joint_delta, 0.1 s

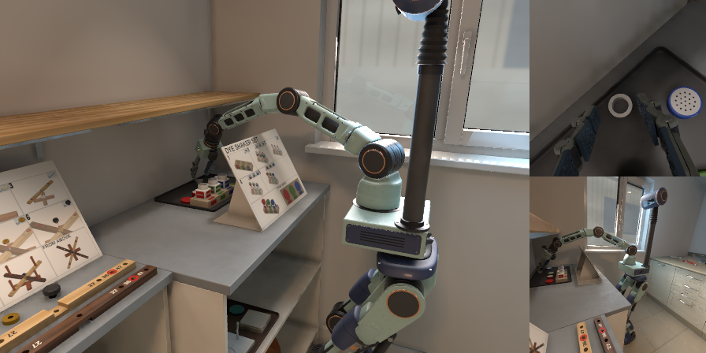R joints 18 61 12 53 -34 35 37, 819 -226 61, 50 -29 -82, -50 -87 0, 53. Torso joints 340. Base. Camera -112 1197 534, 38 -88 -28, -92 -40 1

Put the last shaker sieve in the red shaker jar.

R499498498506499494504500 B500500500
